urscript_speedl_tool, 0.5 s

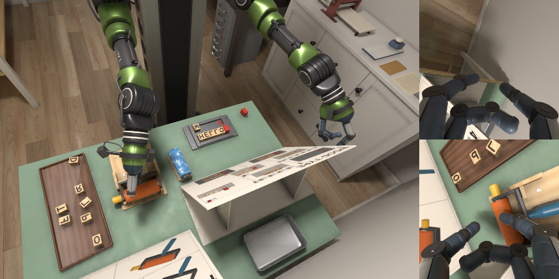R -139 614 214, -12 92 -37, -11 35 93, 6, tips 0 -22 145, 12 23 146, -12 -22 98. L 461 573 374, 28 87 -40, 61 -48 -63, 8, tips 0 24 146, 12 -23 147, -12 21 97. Base. Camera 719, 10 85 52, 99 -12 0

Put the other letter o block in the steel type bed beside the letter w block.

speedl(in_tool([0.101, -0.130, 0.142, -0.31, 0.46, -0.11]), a=5) # right
rq_move(243) # right
set_thumb([0.000, 0.000, 0.000]) # right
set_index([0.000, 0.000, 0.000]) # right
set_middle([0.000, 0.000, 0.000]) # right
speedl(in_tool([0.000, 0.000, 0.001, 0.00, 0.00, 0.00]), a=5) # left
rq_move(239) # left
set_thumb([0.000, 0.000, 0.000]) # left
set_index([0.000, 0.000, 0.000]) # left
set_middle([0.000, 0.000, 0.000]) # left
set_base([0.000, 0.000, 0.000])
